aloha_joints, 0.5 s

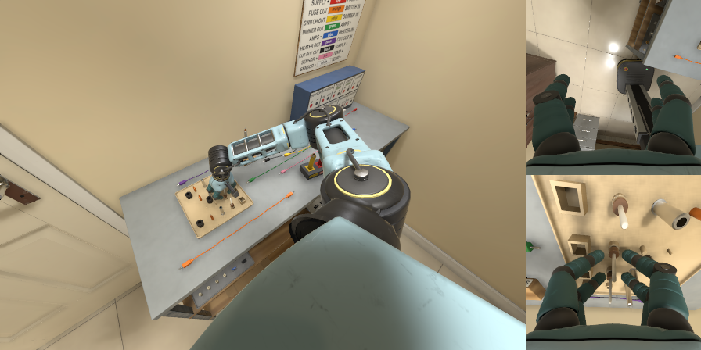R joints 69 62 -93 106 -119 64 150, 483 -281 37, 24 -4 -97, 15 99 0, 22, tips 18 -20 131, 19 19 131, -19 19 131, -19 -19 131. L joints 136 67 -115 118 -67 98 -41, 391 269 327, 0 0 -100, 0 -100 0, 112, tips 19 66 131, 19 -66 131, -19 -66 131, -19 66 131. Torso joints 722. Base. Head -52 50. Camera 101 -61 618, 40 -51 -76, -78 -62 0
[2.369, 1.164, -2.006, 2.054, -1.164, 1.706, -0.720, 1.00, 0.019, 0.066, 0.131, 0.019, -0.066, 0.131, -0.019, -0.066, 0.131, -0.019, 0.066, 0.131, 1.198, 1.082, -1.625, 1.855, -2.085, 1.125, 2.626, 0.20, 0.018, -0.020, 0.131, 0.019, 0.019, 0.131, -0.019, 0.019, 0.131, -0.019, -0.019, 0.131, 0.722, 0.000, 0.000, 0.000, -0.901, 0.864]

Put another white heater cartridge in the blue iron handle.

[2.369, 1.164, -2.006, 2.054, -1.164, 1.706, -0.720, 1.00, 0.019, 0.066, 0.131, 0.019, -0.066, 0.131, -0.019, -0.066, 0.131, -0.019, 0.066, 0.131, 1.192, 1.079, -1.627, 1.855, -2.092, 1.121, 2.632, 0.00, 0.018, -0.010, 0.131, 0.019, 0.011, 0.131, -0.019, 0.011, 0.131, -0.019, -0.011, 0.131, 0.722, 0.000, 0.000, 0.000, -0.899, 0.865]
